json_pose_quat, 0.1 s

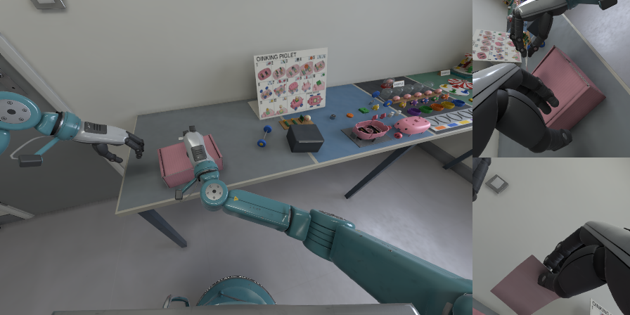R 559 144 934, 84 34 -42, 41 11 91, 0, tips 15 41 123, 21 52 124, 4 51 125. L 489 319 923, 13 6 -99, -41 91 0, 36, tips 15 -21 124, 21 -72 125, 4 -72 126. Base. Camera 175 -1 1284, 65 -1 -76, -2 -100 0
{"right": {"position": [0.559, 0.144, 0.934], "rotation": [0.289, 0.489, 0.687, 0.454], "gripper": 0.000, "thumb": [0.015, 0.041, 0.123], "index": [0.021, 0.052, 0.124], "middle": [0.004, 0.051, 0.125]}, "left": {"position": [0.489, 0.319, 0.923], "rotation": [0.068, -0.208, 0.976, 0.014], "gripper": 0.036, "thumb": [0.015, -0.021, 0.124], "index": [0.021, -0.072, 0.125], "middle": [0.004, -0.072, 0.126]}, "base": [0.000, 0.000, 0.000]}

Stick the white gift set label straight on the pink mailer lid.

{"right": {"position": [0.558, 0.162, 0.934], "rotation": [0.285, 0.483, 0.692, 0.456], "thumb": [0.017, 0.054, 0.118], "index": [0.020, 0.044, 0.121], "middle": [0.005, 0.045, 0.122]}, "left": {"gripper": 0.037, "index": [0.021, -0.073, 0.125], "middle": [0.004, -0.072, 0.125]}}
